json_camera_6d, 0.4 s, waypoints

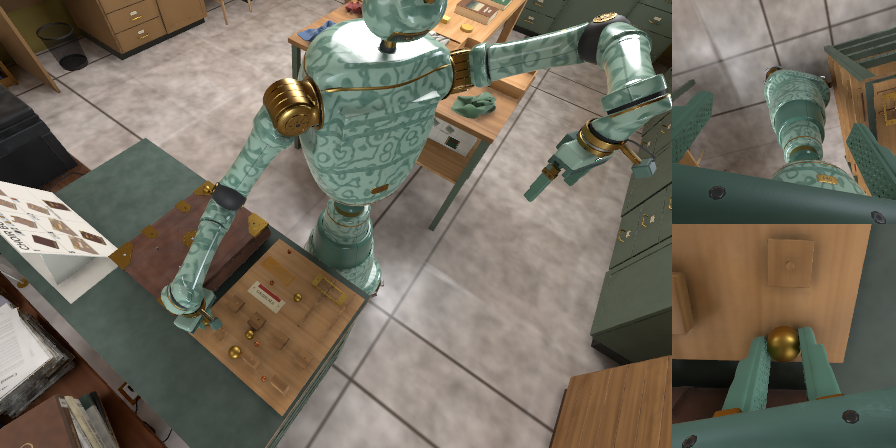R -383 281 956, -8 54 84, -36 77 -53, 25. L 458 -79 695, -9 55 83, -91 31 -29, 110. Base. Camera 1008, 8 -54 -84
{"right": {"position": [-0.383, 0.281, 0.956], "rotation": [0.930, 0.343, -0.130, -0.358, 0.766, -0.534], "gripper": 0.025}, "left": {"position": [0.458, -0.079, 0.695], "rotation": [0.415, 0.780, -0.468, -0.906, 0.306, -0.293], "gripper": 0.110}, "base": [0.000, 0.000, 0.000]}

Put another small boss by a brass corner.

{"right": {"position": [-0.379, 0.254, 0.916], "rotation": [0.993, -0.017, 0.113, 0.076, 0.839, -0.538], "gripper": 0.000}, "left": {"position": [0.458, -0.078, 0.694], "rotation": [0.416, 0.779, -0.469, -0.905, 0.306, -0.295], "gripper": 0.110}, "base": [0.000, 0.000, 0.000]}
